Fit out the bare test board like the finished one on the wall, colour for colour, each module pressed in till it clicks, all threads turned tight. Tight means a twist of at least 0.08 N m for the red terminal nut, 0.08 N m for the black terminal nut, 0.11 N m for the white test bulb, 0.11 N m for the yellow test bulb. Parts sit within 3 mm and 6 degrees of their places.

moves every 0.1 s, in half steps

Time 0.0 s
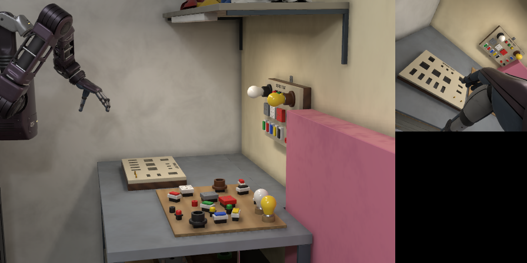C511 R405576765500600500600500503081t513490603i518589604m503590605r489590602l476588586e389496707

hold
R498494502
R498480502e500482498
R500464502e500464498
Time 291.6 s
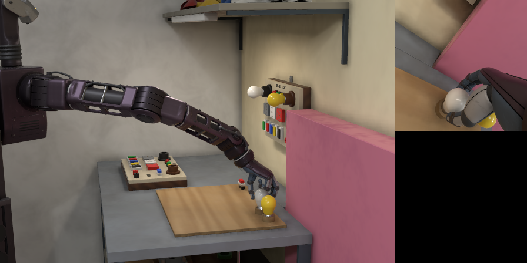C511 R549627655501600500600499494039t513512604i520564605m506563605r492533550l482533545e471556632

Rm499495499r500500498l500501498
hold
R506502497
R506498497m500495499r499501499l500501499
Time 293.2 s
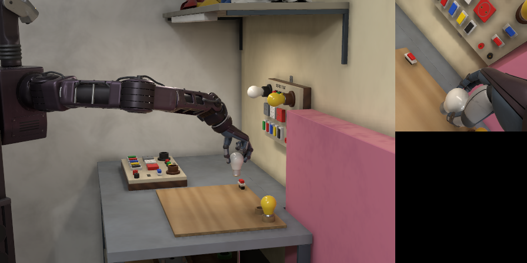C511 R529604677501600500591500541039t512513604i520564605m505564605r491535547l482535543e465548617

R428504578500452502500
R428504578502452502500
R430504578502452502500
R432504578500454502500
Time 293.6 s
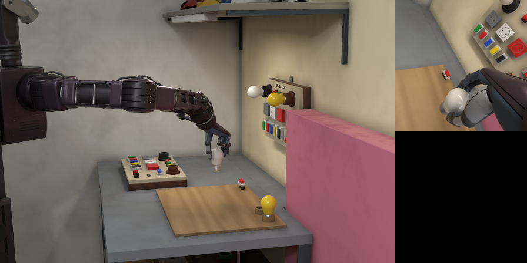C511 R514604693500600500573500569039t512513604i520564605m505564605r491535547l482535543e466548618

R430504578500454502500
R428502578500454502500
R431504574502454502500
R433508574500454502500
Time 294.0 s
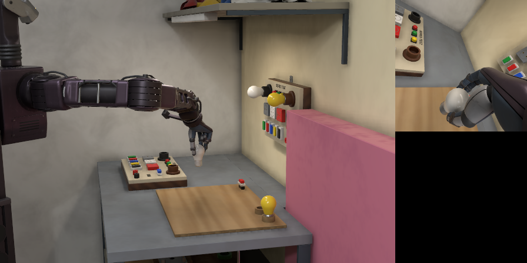C511 R499604710500600500546500589039t512513604i520564605m505564605r491535547l482535543e469548624

R442514562500460502500
R454520549500470502500
R472520530502482502500
R489512512502492500500
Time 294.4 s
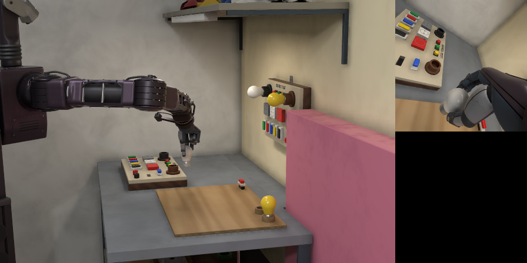C511 R491607719499600500529500596039t512513604i520564605m505564605r491535547l482535543e471549632

hold
hold
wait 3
R504500497
hold
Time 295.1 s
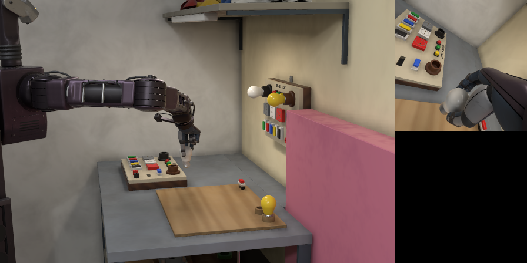C511 R491607719499600500529500596039t512513604i520564605m505564605r491535547l482535543e471549632

hold
hold
B502502501
B508509506
B517519512
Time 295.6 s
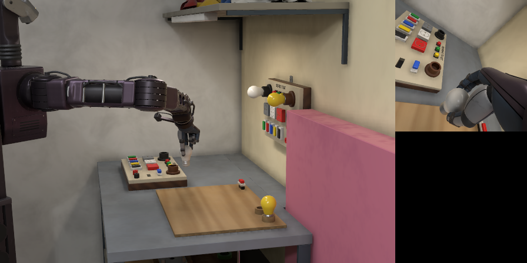C511 R490607722499600501528499596039t512513604i520564605m505564605r491535547l482535543e471549634

B526530518
B534538524
B539543528
B542548530
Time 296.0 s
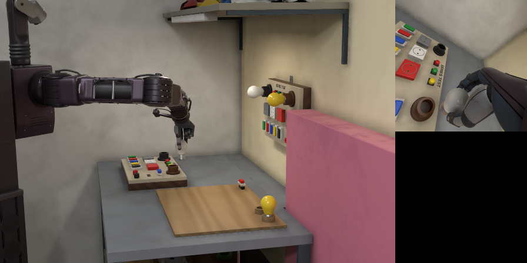C511 R484608755499600500521500598039t512513604i520564605m505564605r491535547l482535543e471549661

B542549530
B541548530
B538544528
B533539525
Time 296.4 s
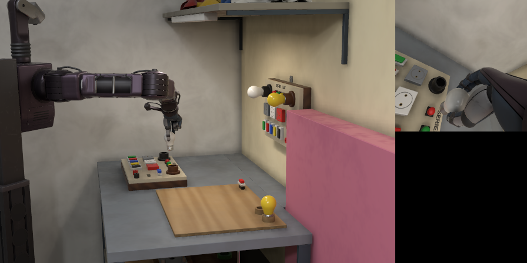C511 R472607791499600500512500599039t512513604i520564605m505564605r491535547l482535543e467549696

B526530519
B518520513
B509510506
hold
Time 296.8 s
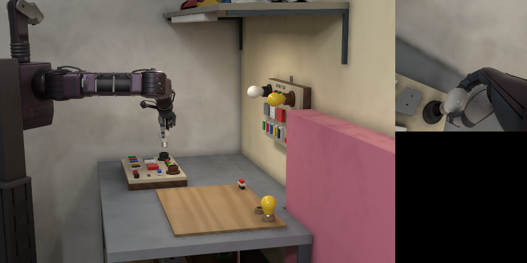C511 R467608804499600500509500600039t512513604i520564605m505564605r491535547l482535543e464549715

hold
hold
hold
Rr500501500
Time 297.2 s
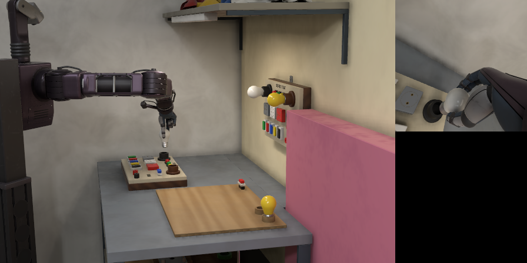C511 R467608803499600500509500600039t512513604i520564605m505564605r491535547l482535543e464549715

hold
hold
hold
R492508499m501496499
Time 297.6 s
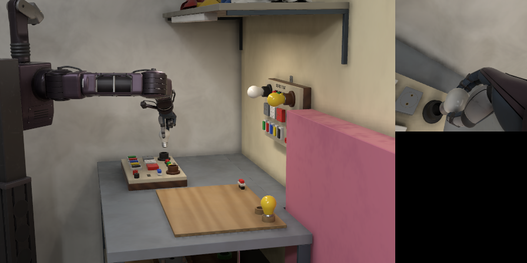C511 R467608803499600500509500600039t512513604i520564605m505564605r492536547l482535543e464549715

R486516500500498498500
R488512502
hold
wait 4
R494498501
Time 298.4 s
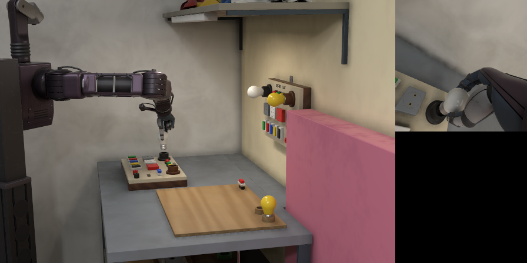C511 R465610804500600500508500600039t512513604i520564605m506564605r492536547l482536543e464549716

R492496501
hold
hold
hold
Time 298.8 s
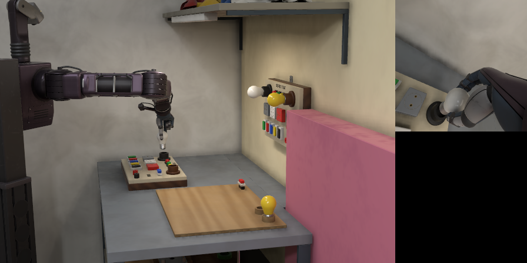C511 R465610804500600500508500600039t512513604i520564605m506564605r492536547l482536543e464549716

R502510498504502499500
R506520497506502501500
R505520495
R500514498
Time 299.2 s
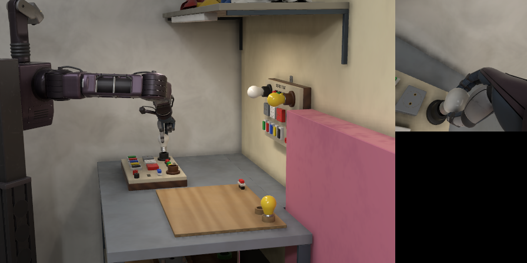C511 R466613803499600503509497600039t512513604i520564605m506564605r492536547l482536543e464551715

R496512501
R496512503
R498508500
hold
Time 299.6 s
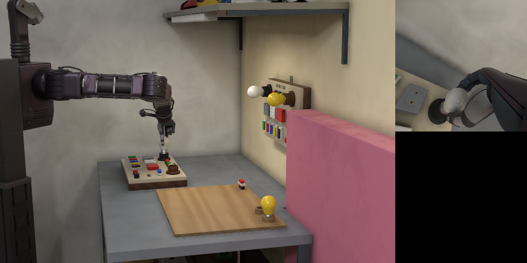C511 R466615804499600503509497600039t512513604i520564605m506564605r492536547l482536543e464552716

hold
Rt502511498m499496500
hold
R498502500
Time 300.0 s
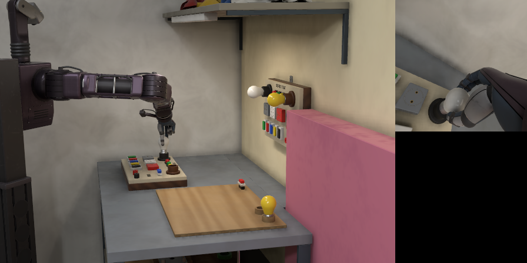C511 R466615803499600503509497600039t513513604i520565605m505564606r492536547l482536543e464552715

R498506500
R498510500t500509499
R496508501500502500500t500507499i499495499m500496499
R496506499500518500500l500499501
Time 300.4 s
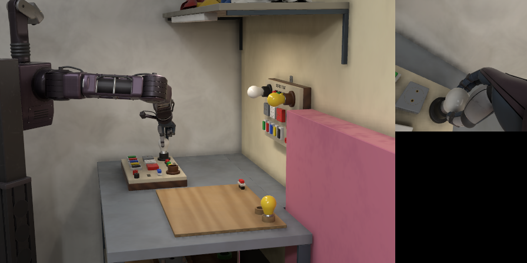C511 R466617803499600503510497599039t513513604i519564605m505564606r492536547l482536543e464552716

R496502499500538500500
R498502498498566500500t501509500i500496500
R498502500500590500500t502509499m500496499
R498500500502600498500t502510499i500494499m500495499l501500499
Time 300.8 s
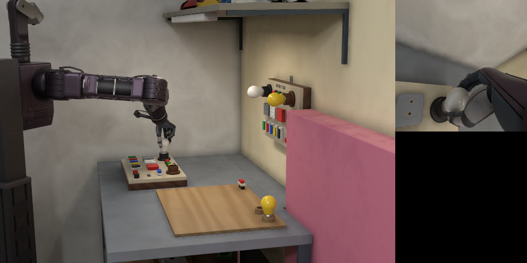C511 R466617803500600502550498587038t512514604i520565605m505564606r492536547l481535544e464555718

R498498500502598498500
R498498502500564498500t501510499
hold
R498498500l500501500
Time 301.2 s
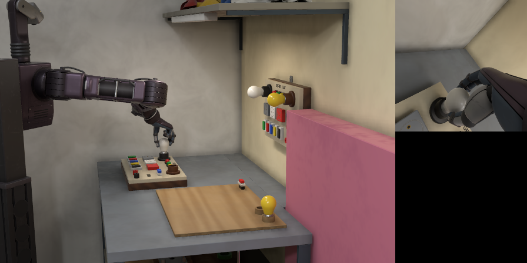C511 R466617803502600502583497555038t512513604i520564605m505563606r492536547l482535543e464558725

R498498500500500500500
Rt502508499i499496500m500497499
Rt500503500i500499500m500499500l500499500
R498496500500496500500t500499500i500501500m500501500
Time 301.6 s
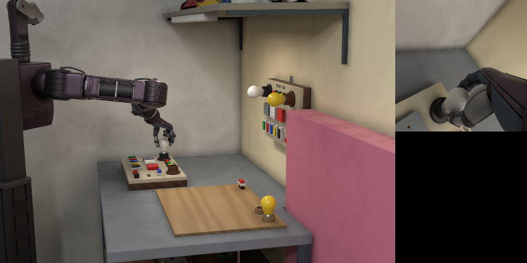C511 R466617803502600502583497555038t512513604i520564605m505564606r492536547l482535543e464558725

R498494500496474503500t500497500i500503500m500503500
R498494502491446507500t500495500i500505500m500505500
R498490502483420510500t500491500i500509500m500510500r500500501l500500502
R498486502480406513500t501494500i500507500m500508500r500498505l500499503e503472490
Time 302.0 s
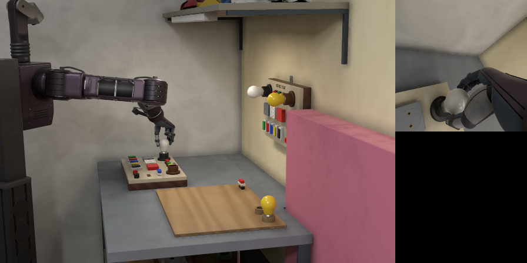C511 R466616803498600495560505580050t512507605i520570605m505570606r492536548l482534543e464555721

R497486505477400509500t501497500r500499504l501499505e501476510
R497490506476396505500e500484528
R493496505474394502500t500501500r500500502l501500503e498492545
R492498503473392498500l500499502
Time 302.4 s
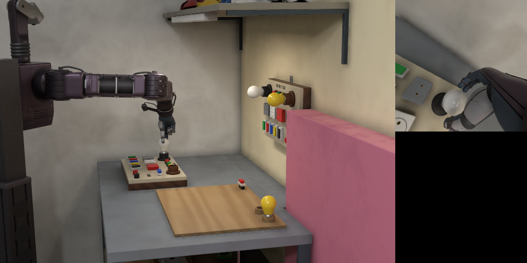C511 R466615804503597477493523597057t513504604i520574605m505574606r492535552l482533548e464552727

R490498501477392493500r500500502l500500502
R488498500481392491500r500500502l500500501
R489500495486390490500e488500548
R491500493493390495500e491484538
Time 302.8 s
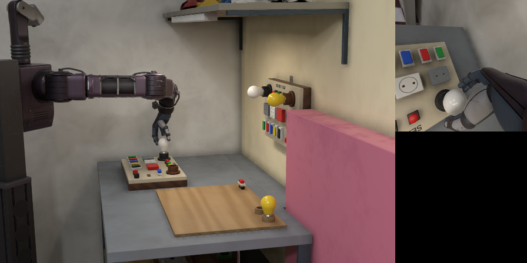C511 R465614804528593476431537562057t513505604i520574605m505574606r492534554l482533550e462552738

R493500493498392498500r500499501e493466535
R497500492500394500500
R497498496502426500500
R497502496500468500500
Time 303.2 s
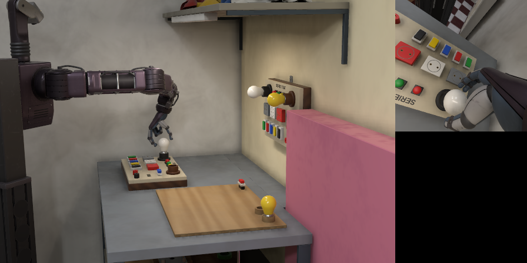C511 R465614803537593499407537503057t513505604i520574605m505574606r492533555l482533550e461549743

hold
hold
R496496501500504498500t500504500i500496500m500496499
R496496501500508498500t500512500i500488500m500488499
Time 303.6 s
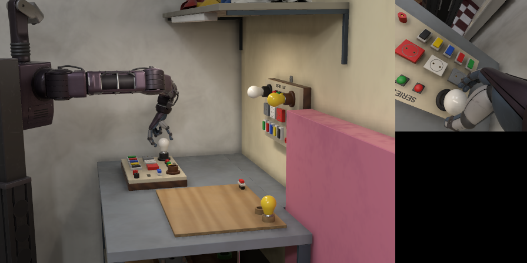C511 R465614803538593499407538501055t513506604i520573605m505574605r492533555l482533550e461549743

R496496501502508500500i500488500m500488500e502492500
R498498500502508500500t500504500i500498500m500498500
R498498500500508500500t501508499i500497500m500498499r500501498l500500499
R498500500500512500500t501515497i499493499m500494498r500500497l501500498
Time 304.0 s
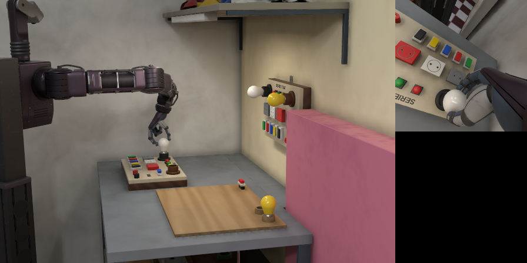C511 R465614803538593497408538507040t512514605i520566605m506567605r492534555l482533550e461548743

R498500502500528500500t501515497i499491499m500492498
R498502502500548500500t501517496i499489498m499490498r500500498l501500498
R499504504500578500500i499488498m499490498r500500498l500500498
R501508506500602500500i499489498r500500498l500500498
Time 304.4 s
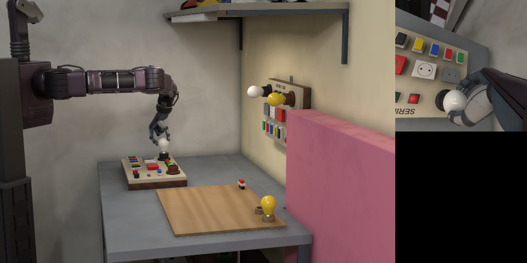C511 R465614804535593485415538537036t512515604i520564605m505564605r492534552l483533547e461548741

R505508505502616500500t502518496r500500498l500500498
R506506503502618500500
R506506501500616500500i499492499r500500498l500501498
R506506501500618500500
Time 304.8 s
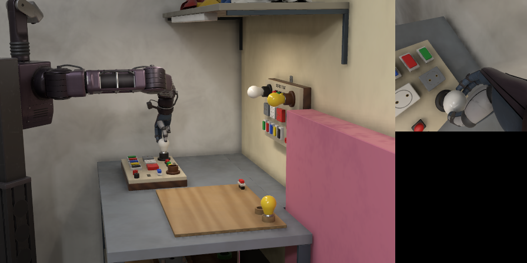C511 R465615804513593465469538587037t511514604i520563605m505564605r492534550l482533545e463547737

R508506499500618500500
R507506495500618500500t504519497r500501499l500501499
R505506493500618500500e496460503
R503506494500618500500
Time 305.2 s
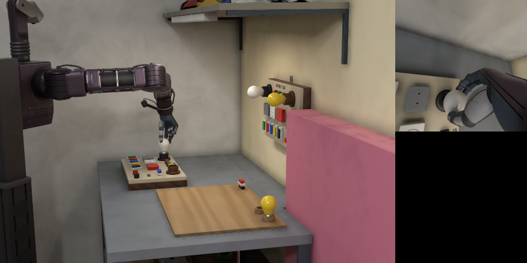C511 R466615804482593467544537582037t512514604i520563605m505564605r492534548l482535543e463543736

R503506492500618500500
R501506490500618500500t504519496r499501499e496490513
R499506490500616500500
R497506490498616500500
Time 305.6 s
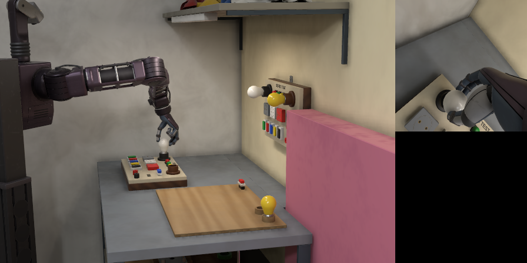C511 R467615804464593492590537523037t512514604i520563605m505564605r491535547l482535543e462540738

R495506491498618500500e492494527
R493506491498618500500e490492532
R491506493500618500500e492498527
R489506495500612500500e488490532
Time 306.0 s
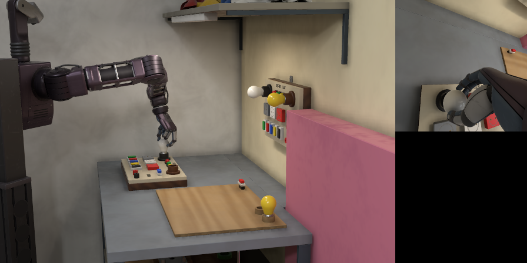C511 R467615803469593522577538448037t513515604i520564605m505564605r491535547l482535543e460538743

R492506497498572500500
hold
hold
R496506501500500500500
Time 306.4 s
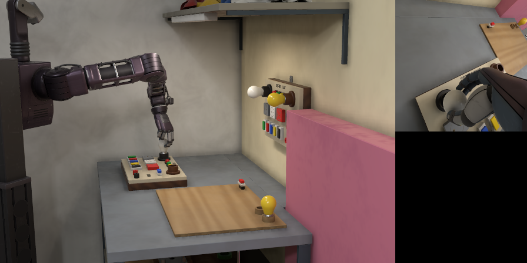C511 R466615802478593530557537427037t513515604i520564605m505564605r491535547l482535543e459537746

hold
hold
R496504503498494500500t501514498i499493499m500494499r500501500
R496504503498488500500t500505500i499497500m500498500
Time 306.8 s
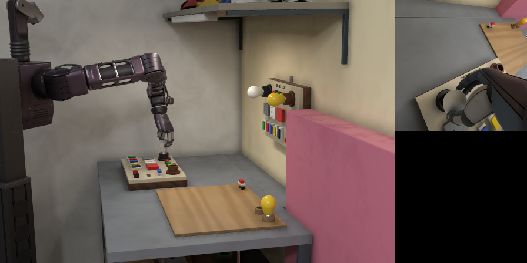C511 R466615802478593530558537427037t514515604i520564605m505564605r491535547l482535543e459537746

R499504504500470500500t500499500i500501500m500501500r500499500
R499502504500450500500t500497500i500503500m500503500r500499500
R499498506498424500500t500495500i500505500m500505500e504496485
R499494506498402500500t499491500i500509500m500510500r500499502l500500501
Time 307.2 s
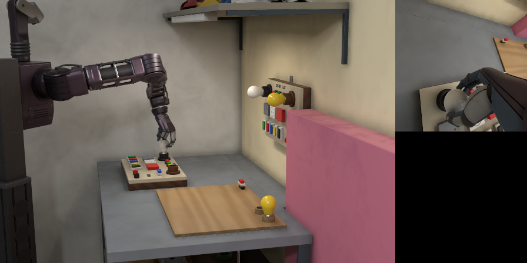C511 R466615803469593520578537450043t513511605i520567605m505567605r491535548l482535543e460537745

R499494506500392500500t499493500i500507500r500499505l500498505e507494475
R499496506500388500500i500504500m501504500e510510470
R499496506500390500500l500500502
R497498505500390500500r500500502l501500501
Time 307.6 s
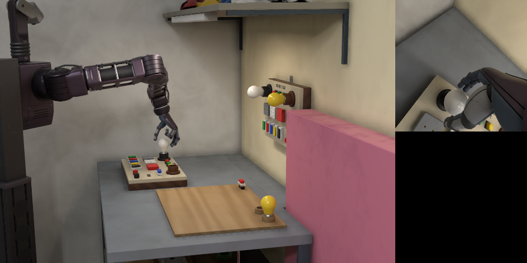C511 R466615804464593492591537520057t513505605i520574606m505575605r491534552l482533548e461538739

R493498505500390500500l501499502
R493500505500388498500r500500502
R492500503500388498500r500500502
R492500501500388500500l500500501e502508498
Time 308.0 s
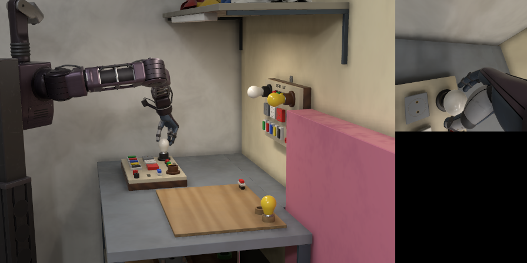C511 R466615804481593468550537578057t512504605i520574606m506574605r491534555l482532549e462541736

R490498501500390500500
R490498501500390498500
R490500499500390498500
R492500497500386500500
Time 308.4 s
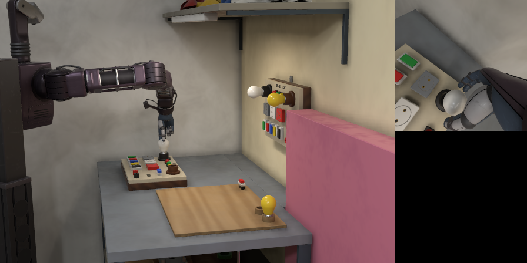C511 R465615804509593464480537590057t512504605i520574606m506574605r491534555l482532550e462544737

R491498495498388500500e496514515
R493498495500388500500e495508521
R493498495500390498500
R495500493500390498500e493502521
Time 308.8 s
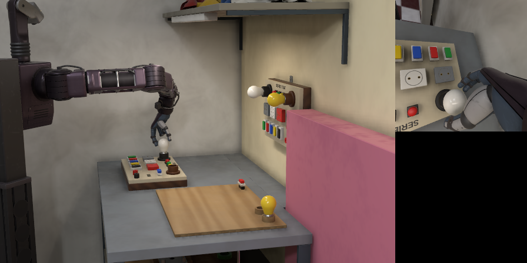C511 R465615804532593481421537549057t512504605i520574606m506574605r491534555l482532550e462546741

R495500493500388498500e493498525
R497500492500396500500
R497500496498434500500
R498498498500474500500
